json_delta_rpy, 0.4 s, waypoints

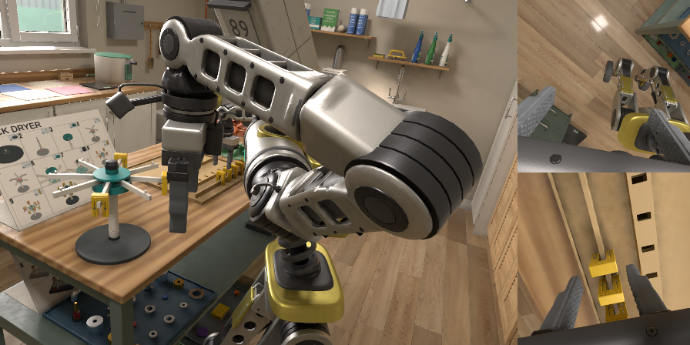R 174 -639 94, 0 1 -100, 86 -51 0, 52. L 199 276 387, 0 0 -100, 0 -100 0, 110. Base. Camera 141 748 631, -8 -93 -37, -99 4 11

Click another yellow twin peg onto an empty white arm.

{"right": {"position": {"x": 0.5, "y": 0.6, "z": -39.4}, "rotation": {"roll": -0.2, "pitch": 0.0, "yaw": -0.1}}, "left": {"position": {"x": -0.1, "y": 0.1, "z": 0.0}}}
